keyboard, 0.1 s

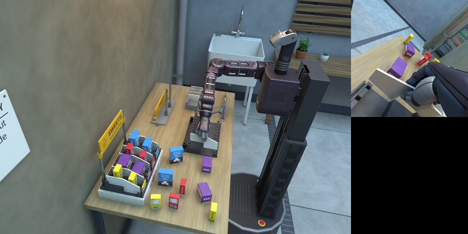R 183 858 1009, -1 100 -6, -21 -6 -98, 0, tips 13 34 104, 18 45 105, 7 45 106, -8 33 48, -17 32 49. Base. Camera 965, 2 58 81, 100 -4 0

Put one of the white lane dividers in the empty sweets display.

> a1 f3 i1 q2
